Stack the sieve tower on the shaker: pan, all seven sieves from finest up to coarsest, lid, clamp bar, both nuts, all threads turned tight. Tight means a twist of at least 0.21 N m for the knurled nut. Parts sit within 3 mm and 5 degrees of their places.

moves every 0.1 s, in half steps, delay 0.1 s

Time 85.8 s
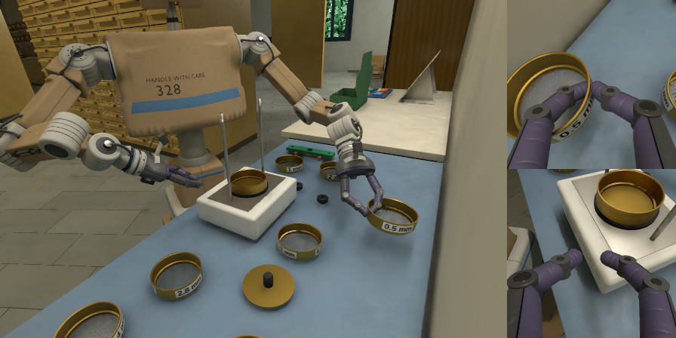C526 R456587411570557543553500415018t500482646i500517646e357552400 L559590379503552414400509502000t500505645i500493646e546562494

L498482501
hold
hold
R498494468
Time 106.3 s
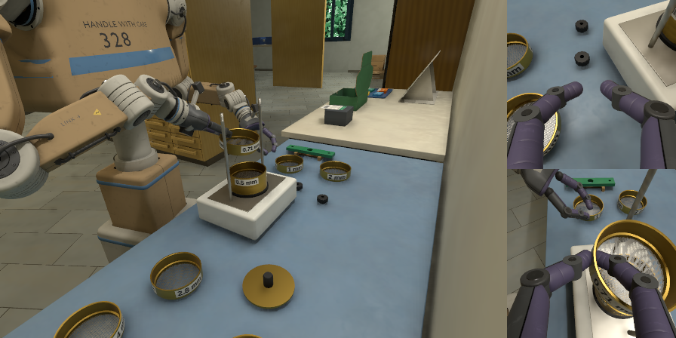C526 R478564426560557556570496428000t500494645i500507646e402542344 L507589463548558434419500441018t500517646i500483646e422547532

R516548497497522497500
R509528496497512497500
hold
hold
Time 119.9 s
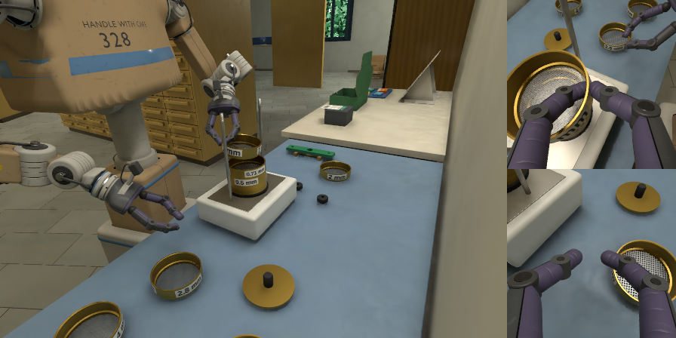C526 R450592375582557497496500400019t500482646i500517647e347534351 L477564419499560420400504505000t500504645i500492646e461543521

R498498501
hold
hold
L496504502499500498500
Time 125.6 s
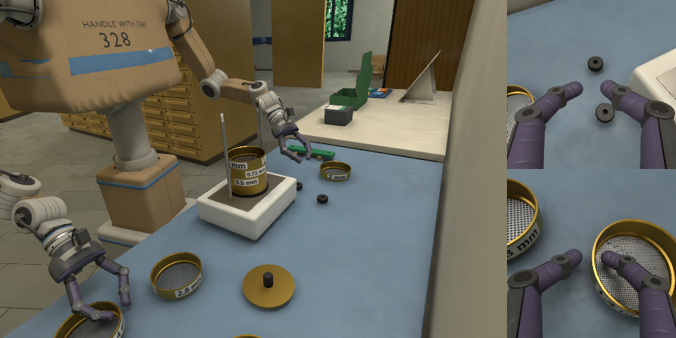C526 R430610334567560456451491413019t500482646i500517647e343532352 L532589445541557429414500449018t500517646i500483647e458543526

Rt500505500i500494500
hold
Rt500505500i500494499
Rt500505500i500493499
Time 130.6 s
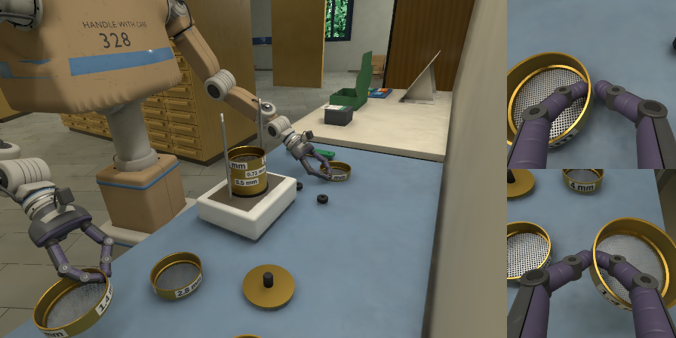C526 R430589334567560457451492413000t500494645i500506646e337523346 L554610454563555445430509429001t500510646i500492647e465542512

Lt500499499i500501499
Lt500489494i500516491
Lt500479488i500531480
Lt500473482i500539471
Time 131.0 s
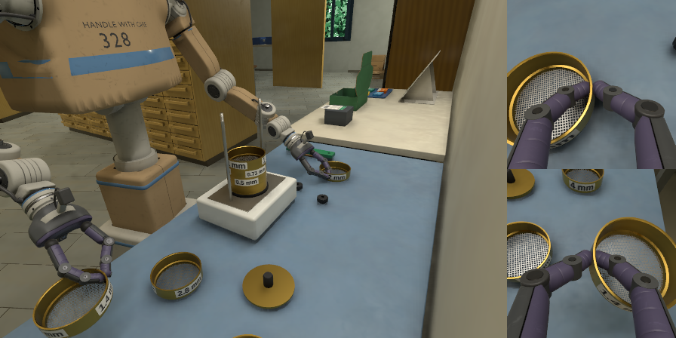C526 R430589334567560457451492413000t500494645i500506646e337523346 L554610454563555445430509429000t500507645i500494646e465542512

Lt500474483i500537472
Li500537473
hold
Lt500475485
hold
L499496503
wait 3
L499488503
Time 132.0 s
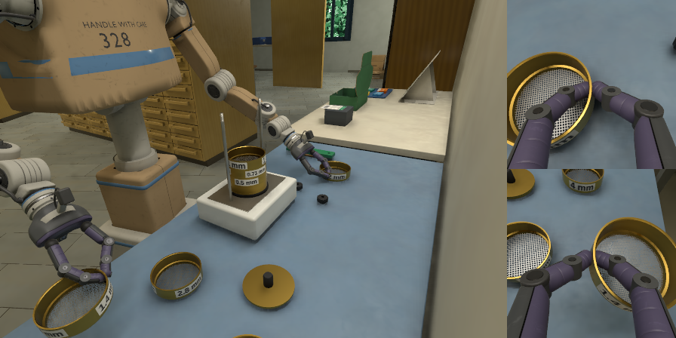C526 R430589334567560457451492413000t500494645i500506646e337523346 L554610454563555445430509429000t500506645i500494646e465542512

L499472503
L498442501
L498416501
L498410501e490498537
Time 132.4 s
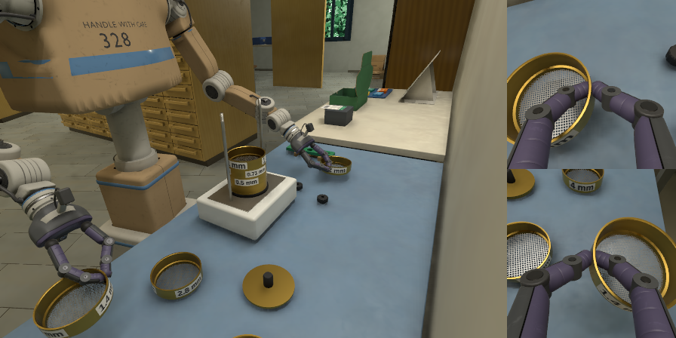C526 R430588334567560457451492413000t500494645i500506646e337523346 L553598454563556445430509429000t500506645i500494646e461544517

L499422503
L498454501
hold
hold
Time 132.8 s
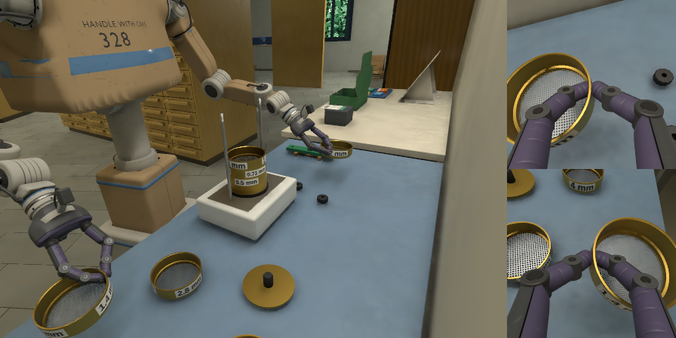C526 R430589334567560457451492413000t500494645i500506646e337523346 L553588454563556445430509429000t500506645i500494646e461543521

hold
R498496501 L499496503
R498486501e492494516 L499486503e495496489
R498470501e486478534 L500470500e488484477
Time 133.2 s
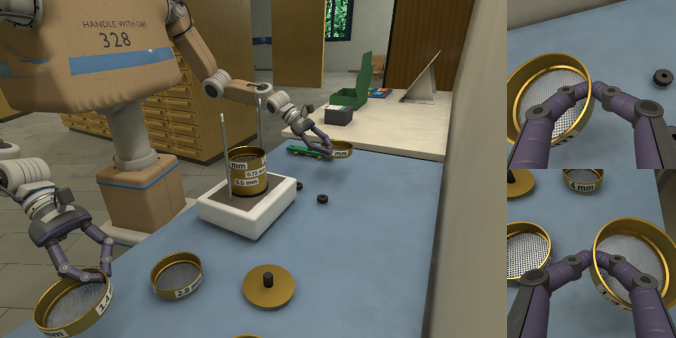C526 R430587334567560457451492413000t500494645i500506646e336522348 L554587454563555445430509429000t500506645i500494646e461543521

R498458501e484466539 L498456501e486472471
R499448503e484460539 L498448501e486466473
R499446503e487460536 L498448501e488466477
R498452501t500524485i500461471e490462533 L498454501e491464480
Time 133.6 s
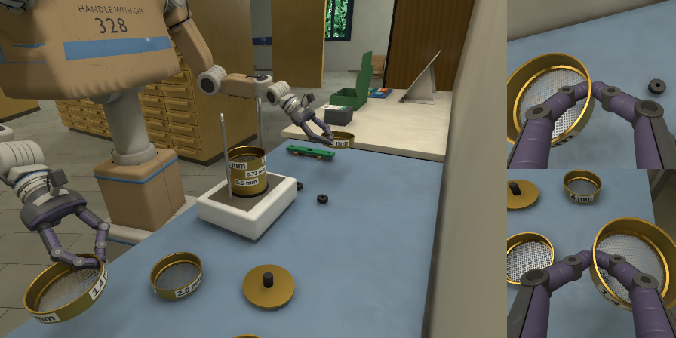C526 R430577334567560457451491413000t500494645i500506646e332514356 L554577454563555445430509429000t500506645i500494646e458536515

R498460501e492464534 L498460501e491464480
R498468501e496468536 L498466501e493464477
R496484502e498482536 Le494476481
Re499494522
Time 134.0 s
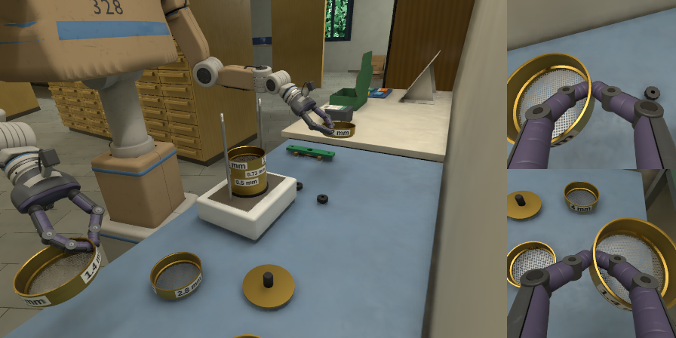C526 R430571334567560457451491413000t500494645i500506646e331507364 L554571454562555445430509429000t500506645i500494646e456529511

hold
hold
hold
R526480515500488500500
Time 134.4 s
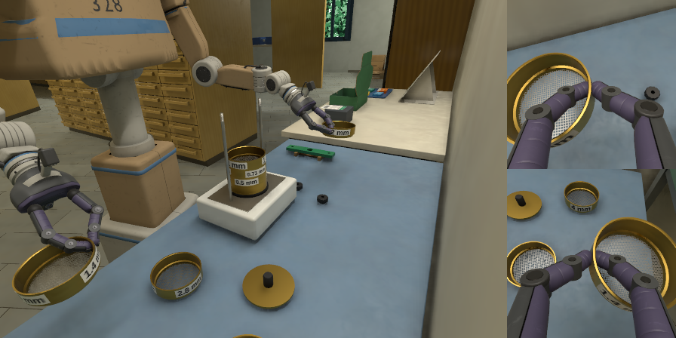C526 R430571334567560457451491413000t500494645i500506646e331507364 L554571454563555445430509429000t500506645i500494646e456529510

R554464531500474500500
R570456542500468500500
R576454546500464500500
R579452547502462499500
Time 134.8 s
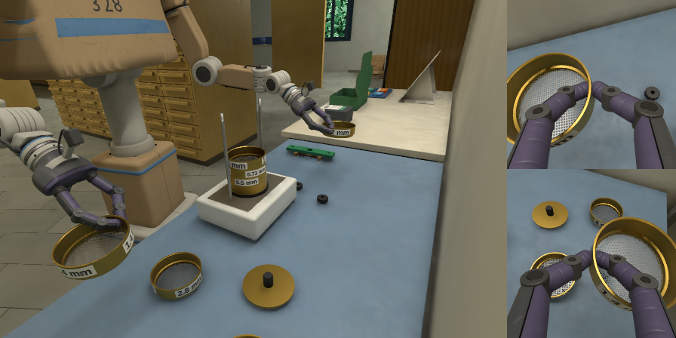C526 R445563343575561473472491404000t500494645i500506646e336510355 L554571454563555445430509429000t500506645i500494646e456529510

R579450549502460499500
R576452552500460500500
R575452553500462500500
R573450556502460499500
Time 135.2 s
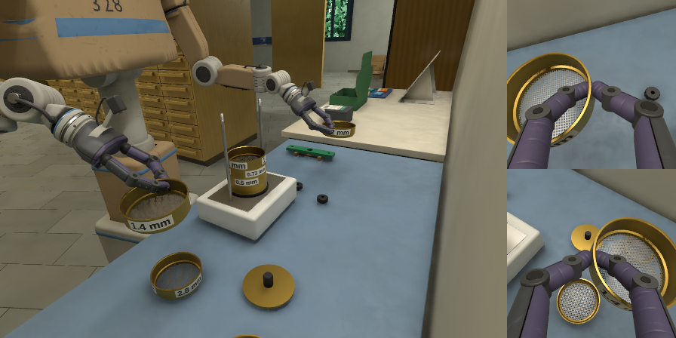C526 R463553355580560495501492400000t500494645i500506646e351512338 L554571454563555445430509429000t500506645i500494646e456529511

R573450560502460499500
R566454563503460501500
R563456567503460501500
R556458572501460502500
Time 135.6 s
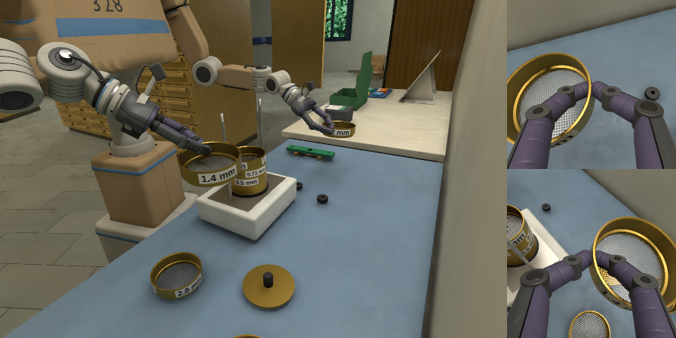C526 R478543369578560519529492405000t500494645i500506646e376511324 L554571454563555445430509429000t500506645i500494646e456529511

R554456581501460502500
R548458588501460502500
R542458595501460502500 Li500538472
R531464600502464504500
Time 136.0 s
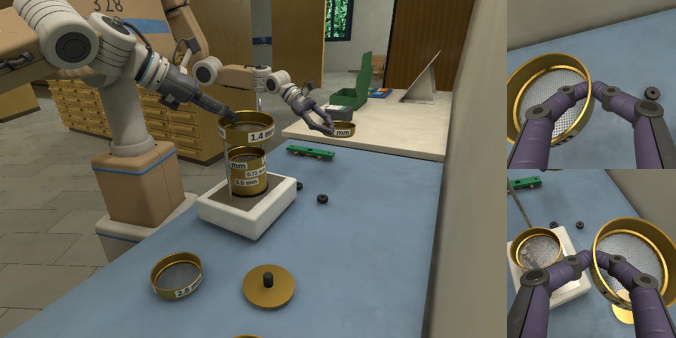C526 R489535388569560540555492417000t500494645i500506646e402510325 L554571454563555445430509429000t500506645i500494646e455529511

R520470604503466503500
R501484606503472501500
R485500604501478502500
R470532584501492502500
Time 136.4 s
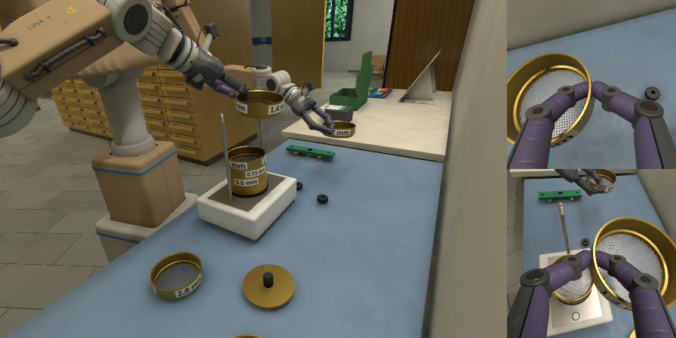C526 R490532412557561554572494431000t500494645i500506646e419512335 L554571454563555445430509429000t500506645i500494646e455529511

R463564566502508499500
R463584550502516499500
R468592537503520501500e400564555
R476582521500520500500e414542543
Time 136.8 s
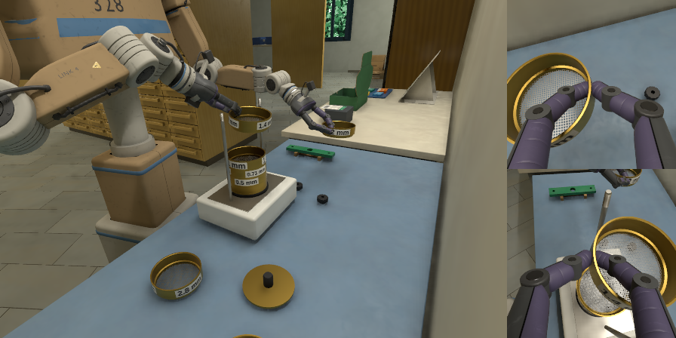C526 R484549424561561550566496425000t500494645i500506646e404525347 L553571454563555445430509429000t500506645i500494646e455529511

R484562509499516498500
R490534502
R495512498499504498500
hold
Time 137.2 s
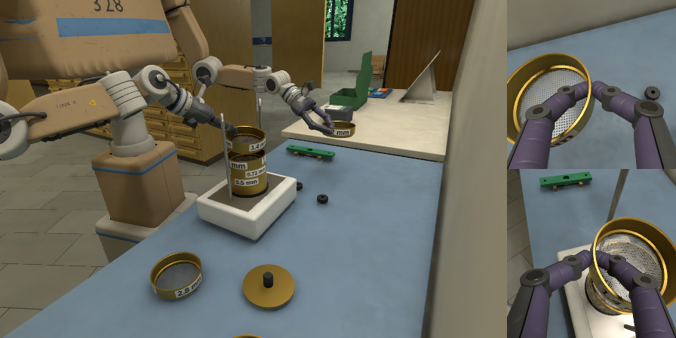C526 R482558425565561546560496420000t500494645i500506646e396529352 L554571454563555445430509429000t500506645i500494646e456529511

hold
hold
hold
R497496497
hold
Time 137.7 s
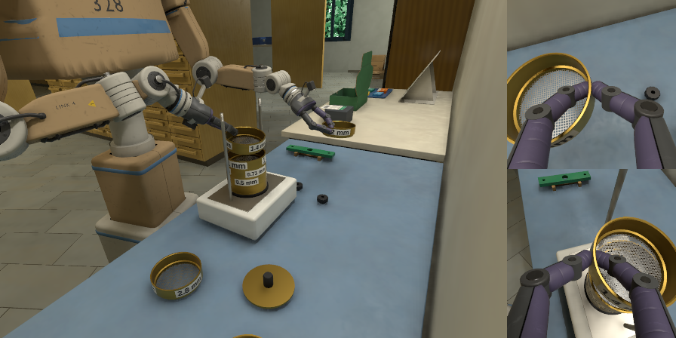C526 R482558425565561545560496420000t500494645i500506646e395529351 L554571454563555445430509429000t500506645i500494646e456529511

hold
hold
R494506502497500497500 L498496501
R493516503494500496500
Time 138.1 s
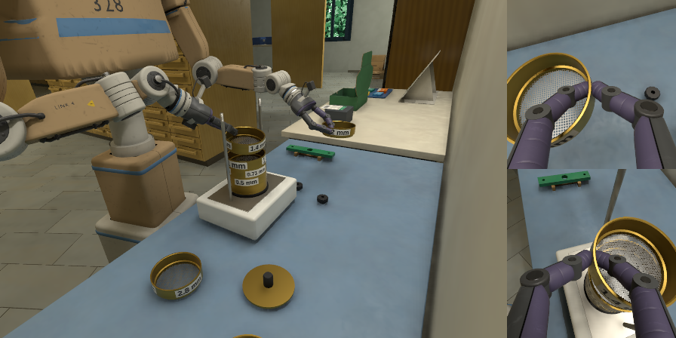C526 R481559425565561545560494420000t500494645i500506646e394529352 L554571454563555445430509429000t500506645i500494646e456529511

R494518502
R496516500
R497512499
R499510498
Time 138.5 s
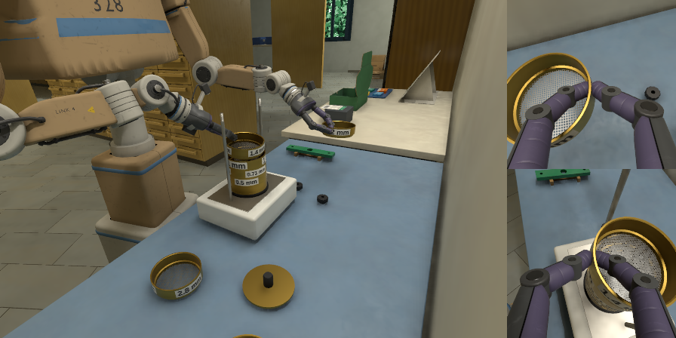C526 R481563425566561544560493420000t500494645i500506646e393529353 L554571454563555445430509429000t500506645i500494646e456529511

R501508497
R500506496
R500508496
R499512498
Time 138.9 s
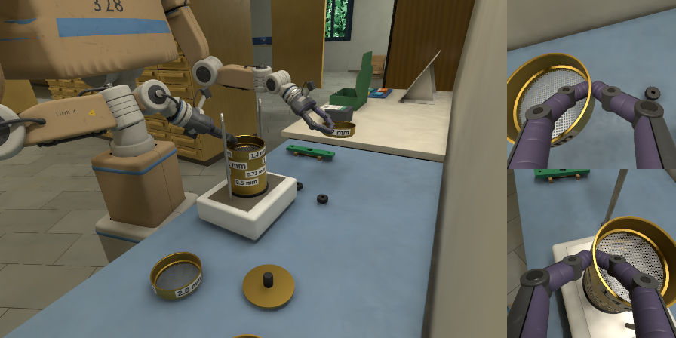C526 R482565424566561544560493420000t500494645i500506646e393529353 L554571454563555445430509429000t500506645i500494646e456529511

R498508501
R496502502
hold
R494498502t500518490i500469480
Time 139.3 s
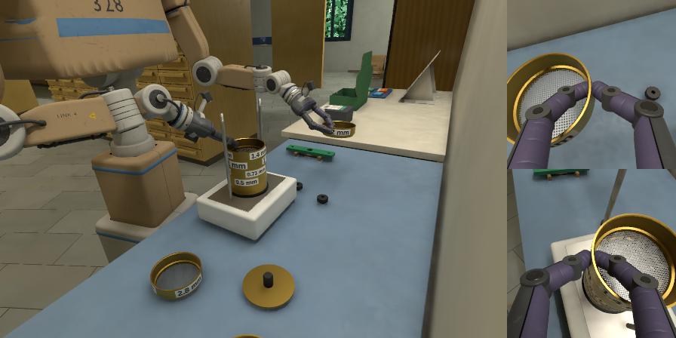C526 R482567424566561544560492420000t500494645i500506646e392530353 L554571454563555445430509429000t500506645i500494646e456529511

Rt500506497i500488495
Rt500499500i500501500
Rt500497500i500503500
Rt500496500i500505500
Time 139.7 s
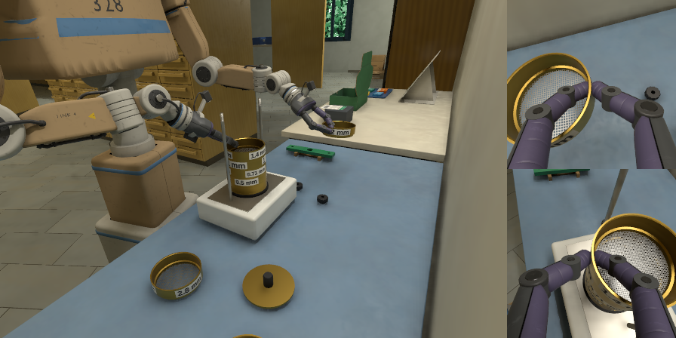C526 R481567425566561544560492420000t500492645i500509646e392530353 L554571454563555445430509429000t500506645i500494646e456529511

R498498501t500493500i500506500
Rt500494501i500506500
Ri500504500
hold
